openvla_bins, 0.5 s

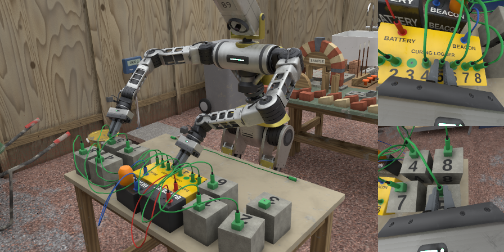R -342 38 1612, -31 89 -32, -87 -13 48, 13. L -51 160 1416, -54 83 -13, -58 -26 77, 13. Base. Camera 724, -5 -93 -35

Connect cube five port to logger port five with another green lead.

128 129 128 128 128 128 64 128 128 128 128 128 128 64 128 128 128
